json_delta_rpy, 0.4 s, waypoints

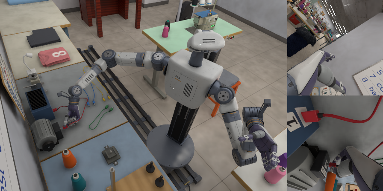R 682 -440 848, 87 49 -10, -14 5 -99, 2, tips 15 35 125, 16 58 126, 7 45 64, -10 43 56, -22 41 52. L 448 433 1268, 96 -23 13, -24 -97 1, 96, tips 15 12 123, 21 -106 124, 4 -106 125, -13 -107 122, -28 -104 102. Base. Camera 984 300 1851, -58 -39 -71, -62 78 8

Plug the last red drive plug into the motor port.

{"right": {"position": {"x": 6.2, "y": -1.2, "z": 0.1}, "rotation": {"roll": 0.1, "pitch": 0.4, "yaw": 0.1}, "grip": 0.00, "thumb": {"thumb_x": 0.8, "thumb_y": 8.9, "thumb_z": -2.4}, "index": {"index_x": 1.3, "index_y": -9.7, "index_z": -3.0}, "middle": {"middle_x": 0.0, "middle_y": 0.0, "middle_z": -0.1}, "ring": {"ring_x": -0.1, "ring_y": 0.3, "ring_z": -0.2}, "little": {"little_x": 0.4, "little_y": 0.0, "little_z": 0.0}}, "left": {"position": {"x": -0.3, "y": -0.1, "z": 0.2}}}
